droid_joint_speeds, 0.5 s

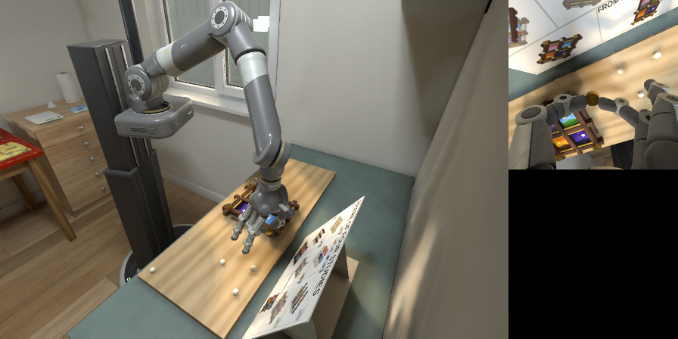R joints 6 57 -34 95 31 49 65, 561 -296 128, 0 0 -100, -75 -66 0, 17, tips 0 -22 159, 30 96 176, 0 18 160, -30 102 173. Torso joints 884. Base. Camera 622 -885 729, -15 83 -54, 98 19 1

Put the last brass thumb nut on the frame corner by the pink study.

[0.14, -0.17, 0.44, 0.08, -0.45, -0.25, -1.27, 0.98, 0.000, 0.000, 0.000, 0.000, -0.003, 0.001, 0.000, 0.000, 0.000, 0.000, -0.006, 0.003, 0.000, 0.000, 0.000, 0.000]
